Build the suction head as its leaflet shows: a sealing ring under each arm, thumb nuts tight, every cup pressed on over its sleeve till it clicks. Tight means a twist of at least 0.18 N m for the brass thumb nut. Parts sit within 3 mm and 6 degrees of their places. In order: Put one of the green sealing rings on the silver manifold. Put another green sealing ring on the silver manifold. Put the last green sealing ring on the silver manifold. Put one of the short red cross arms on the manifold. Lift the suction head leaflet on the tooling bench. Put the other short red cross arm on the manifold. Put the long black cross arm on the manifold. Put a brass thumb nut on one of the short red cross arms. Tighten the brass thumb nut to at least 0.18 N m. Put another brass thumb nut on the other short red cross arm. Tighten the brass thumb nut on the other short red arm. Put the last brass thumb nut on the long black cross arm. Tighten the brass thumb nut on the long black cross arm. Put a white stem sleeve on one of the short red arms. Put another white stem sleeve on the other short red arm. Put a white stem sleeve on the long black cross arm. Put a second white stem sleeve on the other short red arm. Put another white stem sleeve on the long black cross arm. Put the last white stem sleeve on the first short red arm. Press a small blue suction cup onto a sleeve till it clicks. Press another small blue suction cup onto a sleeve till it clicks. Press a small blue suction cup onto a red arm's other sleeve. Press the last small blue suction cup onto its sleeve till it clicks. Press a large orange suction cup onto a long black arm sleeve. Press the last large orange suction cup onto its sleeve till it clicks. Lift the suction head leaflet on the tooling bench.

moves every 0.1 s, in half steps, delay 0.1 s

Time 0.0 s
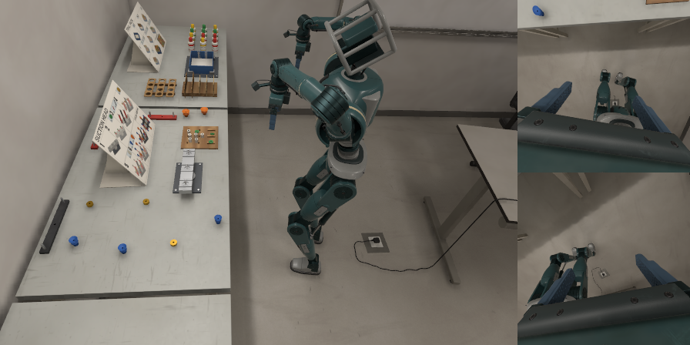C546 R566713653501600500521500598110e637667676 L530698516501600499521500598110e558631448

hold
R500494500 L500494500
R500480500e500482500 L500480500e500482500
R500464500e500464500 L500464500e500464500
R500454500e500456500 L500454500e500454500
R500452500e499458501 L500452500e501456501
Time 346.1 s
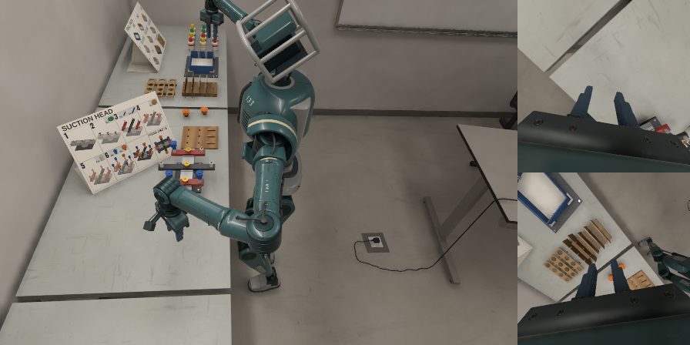C546 R450697678500600500592500460025e510668637 L452734405499600501430499571041e515672369

B490473571
B490472576
B489470579
B488469581
B488469582
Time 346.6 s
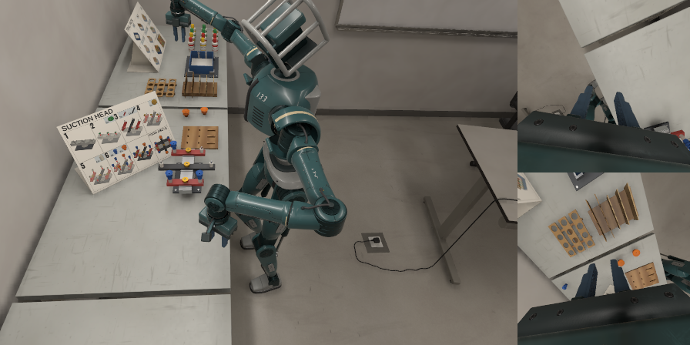C546 R411697663500600500599500487025e481668640 L488734401499600500413499549041e557672384

B489469582
B489469581
B489470578
B489472574
B490474570
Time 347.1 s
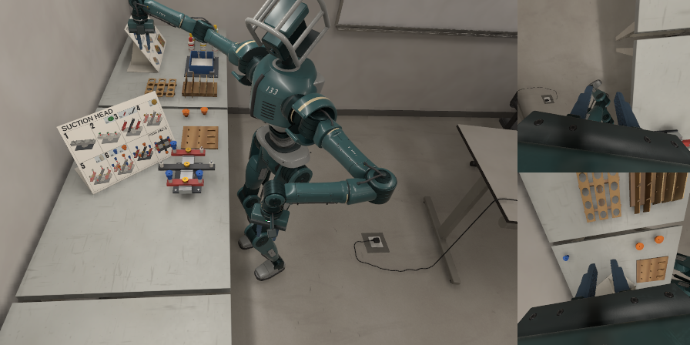C546 R374697636500600500599500517025e448668635 L526734408499600500402499521041e598672413

B491476565
B492478558
B492481551
B493484543
B495487534
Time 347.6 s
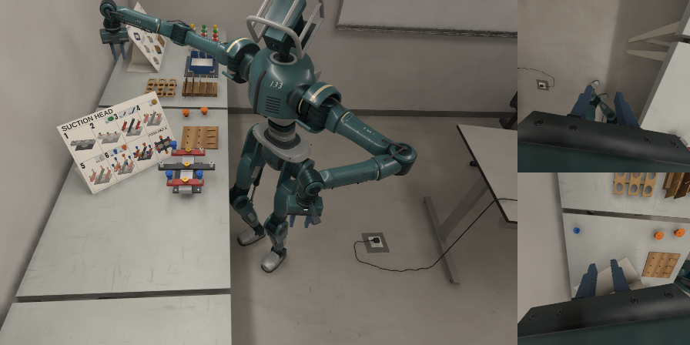C546 R354697609500600500592500538025e425668623 L552734420499600500400499499041e622672442

B496491525
B498494516
hold
hold
hold
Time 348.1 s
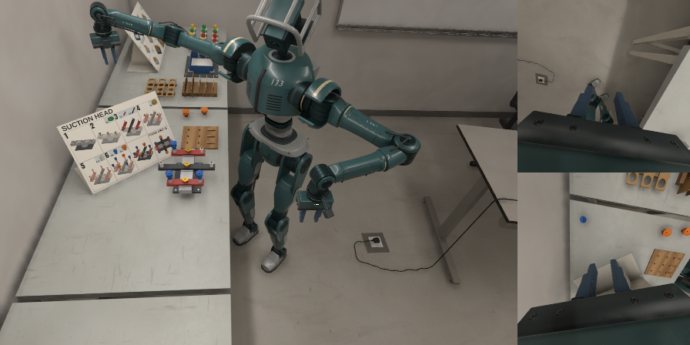C546 R349697600500600500590500544025e417668618 L559734425499600500400499492041e629672454

hold
hold
hold
R497510500
R494522503501498501500
R487544507506494503500
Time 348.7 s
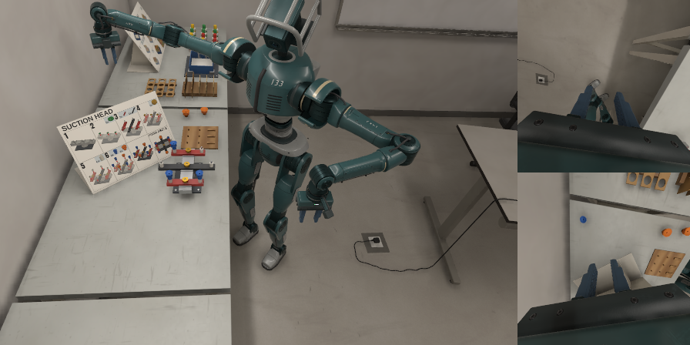C546 R349697600500600500590500544025e417668618 L559734425499600500400499492041e629672454

R480564508510488504500
R473588513517478511500
R466604517525468517515
R463614520528462523500
R459618518528460526500
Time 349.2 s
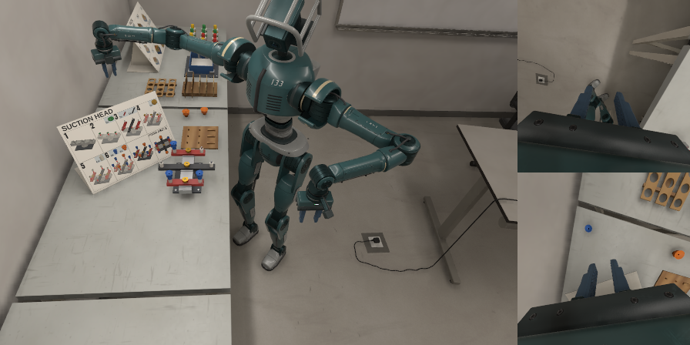C546 R344714603493599510583500555025e418672621 L559734425499600500400499492041e629672454

R458620517528460528500
R456618515525460531500
R460612514521462530500
R463602511517466528500
R470586510510476521500
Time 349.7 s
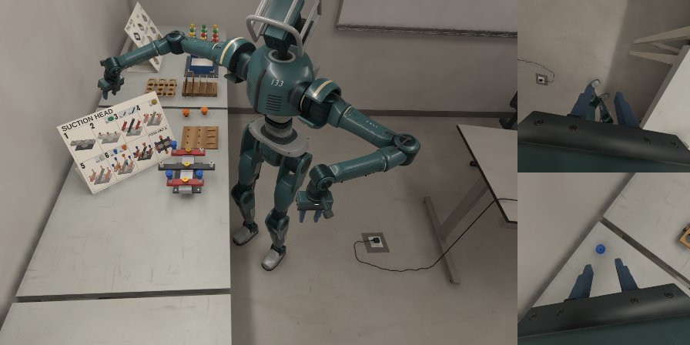C546 R332749608461588526555499584040e420678623 L559734425499600500400499492041e629672454

R477568506504488513500
R486546503503496506500
R494528500
R499512501
hold
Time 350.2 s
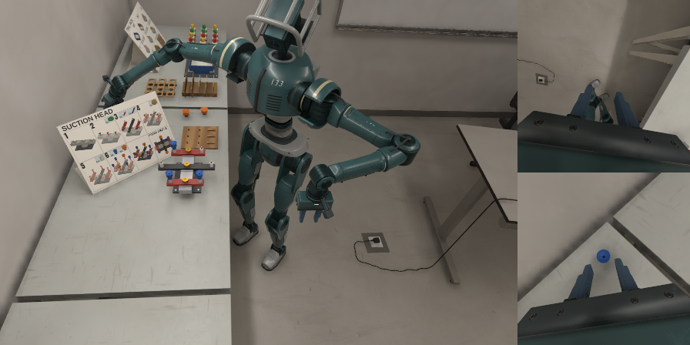C546 R328765609449582526544500590040e418685618 L559734425499600500400499492041e629672454

hold
hold
R493512501
R486524506499498501500
R480534508
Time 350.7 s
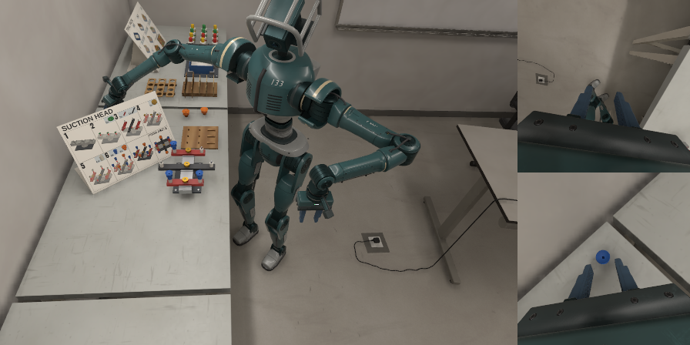C546 R327767610449582525544500590040e418686617 L559734425499600500400499492041e629672454

R477536511
R480532508
R484526507
R489516506
R494510503500500500475
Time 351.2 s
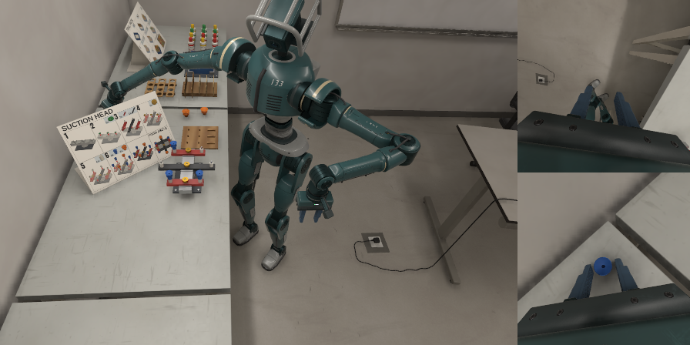C546 R322775612448582525543500590040e416694607 L559734425499600500400499492041e629672454

R496506501
hold
hold
hold
hold
